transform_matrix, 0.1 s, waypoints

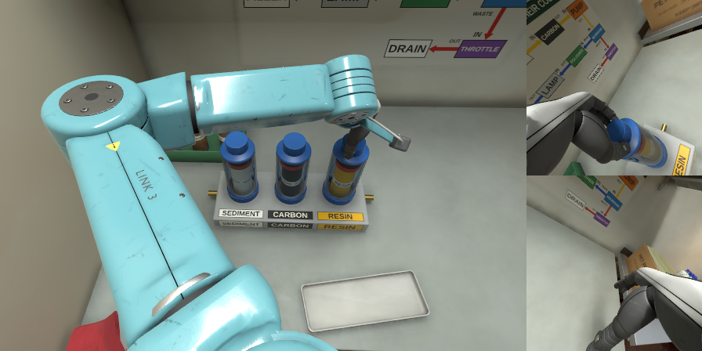R 460 -105 258, 0 0 -100, 100 0 0, 96, tips 15 -12 123, 21 106 124, 4 106 125. L 489 329 215, -1 0 -100, -100 -5 0, 36, tips 16 -22 124, 21 -73 125, 4 -72 125. Base. Camera 70 256 671, 48 32 -82, 53 -85 -2
right matrix: -0.001 1.000 0.000 0.460 1.000 0.001 0.000 -0.105 0.000 0.000 -1.000 0.258; gripper: 0.096; thumb: 0.015 -0.012 0.123; index: 0.021 0.106 0.124; middle: 0.004 0.106 0.125
left matrix: 0.046 -0.999 -0.005 0.489 -0.999 -0.046 0.001 0.329 -0.001 0.005 -1.000 0.215; gripper: 0.036; thumb: 0.016 -0.022 0.124; index: 0.021 -0.073 0.125; middle: 0.004 -0.072 0.125
base: 0.000 0.000 0.000

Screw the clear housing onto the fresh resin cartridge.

right matrix: -0.001 1.000 -0.001 0.460 1.000 0.001 0.000 -0.105 0.000 -0.001 -1.000 0.258
left matrix: -0.348 -0.937 -0.004 0.489 -0.938 0.348 0.003 0.329 -0.001 0.005 -1.000 0.214; gripper: 0.021; thumb: 0.015 -0.034 0.122; index: 0.021 -0.064 0.124; middle: 0.005 -0.068 0.124
base: 0.000 0.000 -0.001
